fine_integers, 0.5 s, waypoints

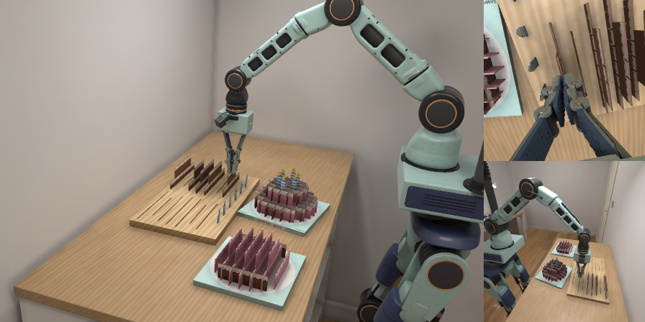R 590 -39 92, 1 0 -100, 100 -3 1, 1. Base. Camera 212 1281 669, 24 -90 -37, -96 -28 6
58967,-3941,9199,22454,21831,58,140,0,0,0

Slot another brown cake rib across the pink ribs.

58684,-3160,17246,22841,21446,73,2,0,10,0
